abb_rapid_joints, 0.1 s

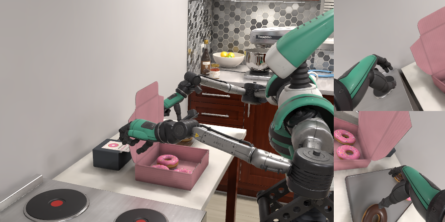R joints 57 62 -38 110 73 -69 7, 537 -232 99, 4 3 -100, 86 51 5, 92, tips 15 -6 125, 23 101 125, 6 100 125, -10 40 66, -21 40 59. L joints 66 88 -51 116 82 -26 23, 561 288 212, 47 -34 -81, -82 17 -55, 34, tips 15 -22 125, 24 -71 126, 6 -71 125, -10 -40 66, -22 -39 60. Torso joints 234. Base. Camera 272 1388 681, 16 -94 -30, -99 -17 0
T_ROB_R: MoveAbsJ [57.0,61.9,-38.4,109.6,72.9,-69.3,6.8], vmax, fine, tool0;
T_ROB_R: g_MoveTo 91.8;
T_ROB_R: Set_thumb [15.0,-6.4,124.7];
T_ROB_R: Set_index [23.2,100.7,125.2];
T_ROB_R: Set_middle [6.2,100.0,125.0];
T_ROB_R: Set_ring [-9.6,40.0,65.8];
T_ROB_R: Set_little [-21.1,39.6,59.0];
T_ROB_L: MoveAbsJ [66.1,88.1,-51.2,116.2,82.2,-25.7,22.8], vmax, fine, tool0;
T_ROB_L: g_MoveTo 34.4;
T_ROB_L: Set_thumb [15.1,-22.0,124.6];
T_ROB_L: Set_index [23.8,-71.4,125.6];
T_ROB_L: Set_middle [5.9,-71.3,125.3];
T_ROB_L: Set_ring [-10.0,-39.7,65.9];
T_ROB_L: Set_little [-21.6,-38.7,59.7];
Set_torso [234.0];
Set_base [0.0,0.0,0.0];

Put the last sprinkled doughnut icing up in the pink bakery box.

T_ROB_R: MoveAbsJ [61.2,58.1,-40.6,97.3,73.9,-68.3,-1.3], vmax, fine, tool0;
T_ROB_R: Set_thumb [15.0,-7.2,124.8];
T_ROB_R: Set_middle [6.1,100.2,125.0];
T_ROB_R: Set_ring [-9.7,39.9,65.8];
T_ROB_R: Set_little [-21.7,39.7,58.5];
T_ROB_L: MoveAbsJ [66.1,88.1,-51.2,116.2,82.4,-25.7,22.7], vmax, fine, tool0;
T_ROB_L: g_MoveTo 33.9;
T_ROB_L: Set_thumb [15.3,-22.0,124.7];
T_ROB_L: Set_index [23.8,-70.6,125.1];
T_ROB_L: Set_middle [5.9,-71.5,125.4];
T_ROB_L: Set_ring [-10.0,-39.8,65.9];
T_ROB_L: Set_little [-21.0,-38.7,60.2];
Set_base [-0.1,0.0,0.0];
